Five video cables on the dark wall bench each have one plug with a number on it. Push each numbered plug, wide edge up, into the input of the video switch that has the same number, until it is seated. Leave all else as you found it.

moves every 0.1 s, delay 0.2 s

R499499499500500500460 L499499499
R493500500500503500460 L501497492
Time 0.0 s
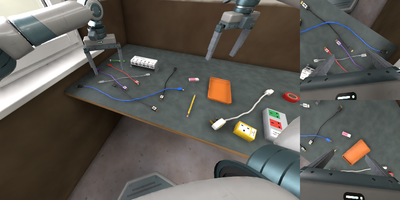C548 R586568379500600500596500527128e637521314 L446589381500600500404500472128e396534313

R483503501500509500460 L503493481
R467508503501518500460 L507487467
R451512505501527499460 L510482454
R436517508501535499489e464482529 L512478445
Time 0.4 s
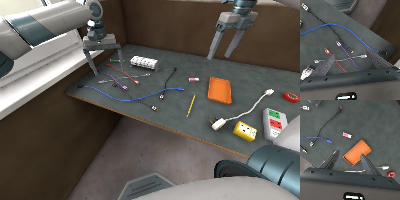C548 R581569380500600500598500519056e635520316 L447588376500600500404500472128e393533311

R426520510501542500500e454479534 L513477440e479484484
R420522510501547500500e447479537 L514476438
R418523511501551500500e441481538 L515476437
R417524511501552500500e435483538 L514477438
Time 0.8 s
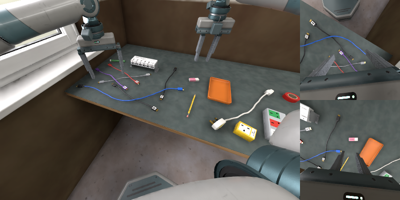C548 R556576384502600501595499469045e622514326 L452580356500600501404500472128e386528306

R416524511501552501500e431486536 L513478440
R416524511501551501500e427489533 L511481449
R417523511502550501500e425492530 L509485461
R424521510502545500500e428496526 L505490475
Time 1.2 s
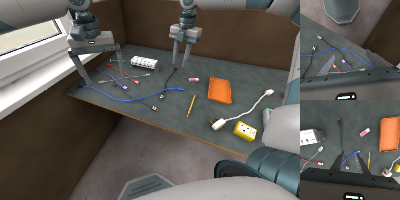C548 R530584388502600500562498422045e601508337 L456573339500600501404500472128e382522301

R433518509502538500500e435499521
R449514506501528500500e450502515
R465509504501519501500e465502509 L501499497
R481505502501511501500
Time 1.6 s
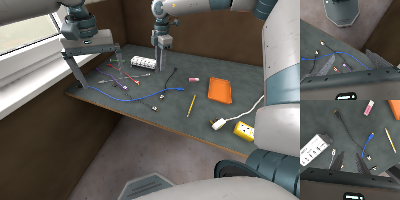C548 R509591390503600500526499403045e579507345 L457572334500600500404500472128e382520300

R491501501
hold
R499499499
hold
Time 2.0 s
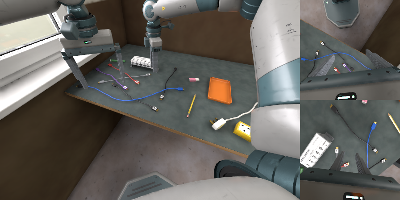C548 R506591391502600500519500402045e575507345 L457572334500600500404500472128e382520300

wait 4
R500498498 L500498498
hold
hold
hold
R499499500
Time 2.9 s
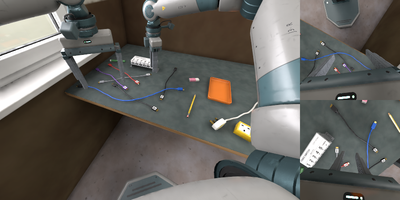C548 R506591391502600500519500402045e575507345 L457572334500600500404500473128e382520300

R491505508500499500500
R482512517500498501500
R470520529500497501500
R463525536500496501500
R465524534500496501500
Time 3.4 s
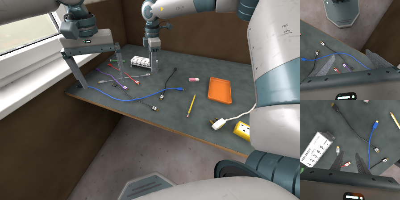C548 R501594396501600500521500402045e569510348 L457572334500600500404500472128e381520300

R473519526
R484511516
R492504507501499501500
hold
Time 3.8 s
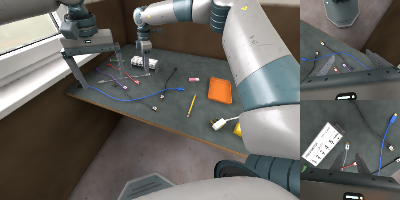C548 R492601405501600499524499403045e557519352 L457572334500600500404500472128e382520300

hold
hold
hold
hold
R501507499502500494481
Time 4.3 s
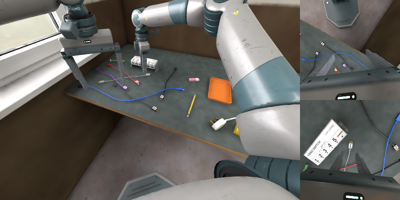C548 R491601406500600500525500403045e556520352 L457572334500600500404500472128e382520300

R502515500503500489500
R501523500504500487500
R501527500503500489500
R501526499502500493500e479512502
R501522499
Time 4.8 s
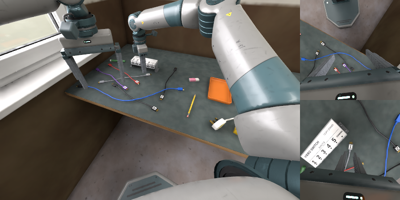C548 R491608406512599503525500403026e549521353 L457572334500600500404500472128e382520300

R501514499
hold
hold
hold
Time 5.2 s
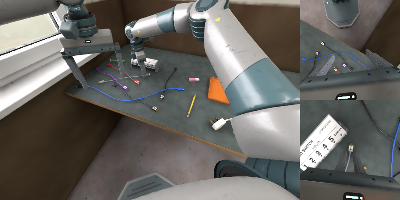C548 R491614406515599503525500403026e546524353 L457572334500600500404500472128e382520300

hold
R500499499500500500474
hold
hold
hold
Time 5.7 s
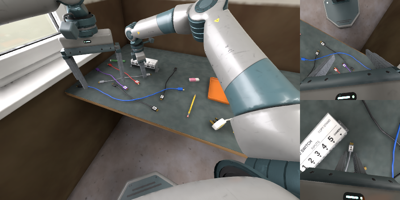C548 R491614407515599503525500403008e546524353 L457572334500600500404500472128e382520300

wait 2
R498487499501498500500
R494477501501493500500
R479474505500479500500
R463480510500463500500
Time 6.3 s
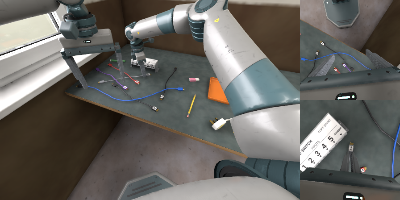C548 R491611407515599504527500404007e546522352 L457572334500600500404500472128e382520300

R449488513500451500500
R444492515500445500500
R448494514500448500500
R456495513501455500500
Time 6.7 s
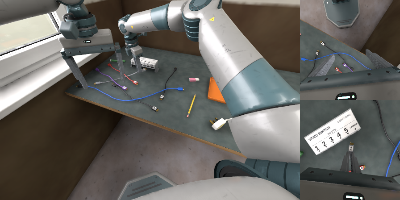C548 R477606411512599510568499427007e535525352 L457572334500600500404500472128e382520300

R471497512501469500500
R484498512501481501500
R494499509
hold
